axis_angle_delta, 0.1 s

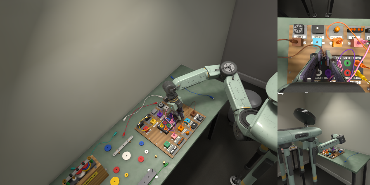R 600 65 71, -37 0 -93, 0 100 0, 12. Base. Camera 208 680 1129, 53 -42 -73, -72 -68 -14

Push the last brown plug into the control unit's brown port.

position: 0.0 0.0 0.1; rotation: 0.48 -0.87 -0.10 0.4; gripper: 1.0
base: 0.0 0.0 0.0
